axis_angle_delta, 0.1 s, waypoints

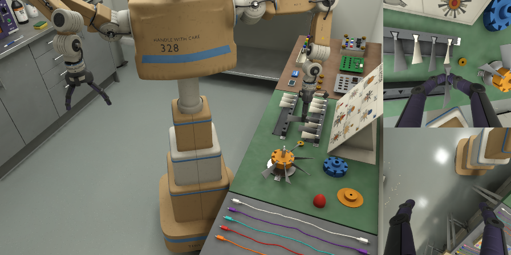R 272 -384 1167, 0 0 -100, 0 100 0, 126, tips 0 -74 146, 0 74 147. L 171 502 880, 21 -10 -97, 90 -38 23, 0, tips 0 7 145, 0 -8 146. Base. Camera 1265 -62 1809, -77 4 -63, 11 99 -8

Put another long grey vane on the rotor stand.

right position: 0.0 0.0 0.0; rotation: 0.84 -0.48 -0.26 0.1
left position: 4.1 -5.1 0.4; rotation: -0.14 -0.04 0.99 3.5; gripper: 0.0; thumb: 0.0 -2.3 -1.4; index: 0.0 3.4 -2.3
base: 0.0 0.0 0.0
